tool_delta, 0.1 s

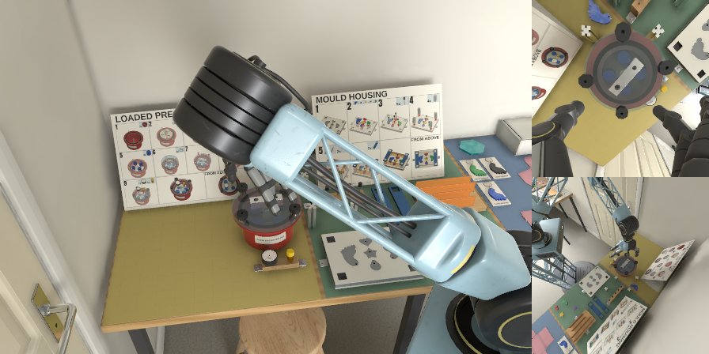R -73 775 902, 0 100 0, 71 0 -71, 118, tips 0 -74 176, 30 124 157, 0 67 178, -30 125 157. Camera 974, -3 64 77, 100 4 0

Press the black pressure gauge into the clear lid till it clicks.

R484537501499500484483t500508499i500500500m500488500r500500500
